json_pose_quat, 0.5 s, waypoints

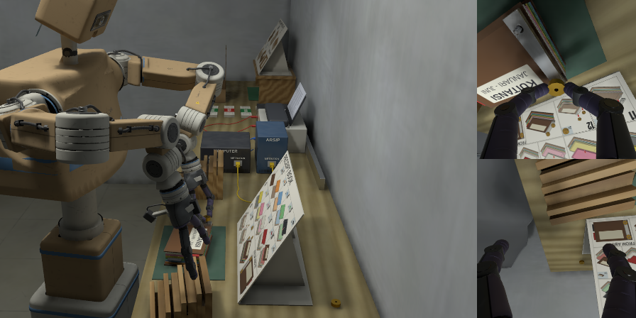R 421 -274 201, 34 1 -94, -2 100 0, 126, tips 0 -72 146, 0 72 147. L 347 133 82, 31 -13 -94, 37 93 0, 18, tips 0 17 145, 0 -17 146. Base. Camera 656 -1295 859, -14 92 -37, 99 16 2
{"right": {"position": [0.421, -0.274, 0.201], "rotation": [0.175, -0.009, 0.985, 0.002], "gripper": 0.126, "thumb": [0.000, -0.072, 0.146], "index": [0.000, 0.072, 0.147]}, "left": {"position": [0.347, 0.133, 0.082], "rotation": [0.168, 0.187, 0.967, -0.034], "gripper": 0.018, "thumb": [0.000, 0.017, 0.145], "index": [0.000, -0.017, 0.146]}, "base": [0.000, 0.000, 0.000]}

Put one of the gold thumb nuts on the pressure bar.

{"right": {"position": [0.421, -0.273, 0.201], "rotation": [0.173, -0.005, 0.985, 0.003], "index": [0.000, 0.071, 0.147]}, "left": {"position": [0.347, 0.133, 0.079], "gripper": 0.003, "thumb": [0.000, 0.007, 0.141], "index": [0.000, -0.001, 0.140]}, "base": [0.000, 0.000, -0.001]}
